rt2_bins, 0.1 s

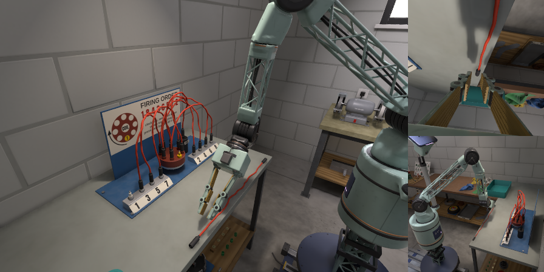R 547 582 74, -1 77 -63, -100 -1 0, 27. Base. Camera 249 1042 661, 51 -73 -47, -81 -58 2

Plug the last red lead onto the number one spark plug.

0 127 128 127 128 128 128 216 128 128 128
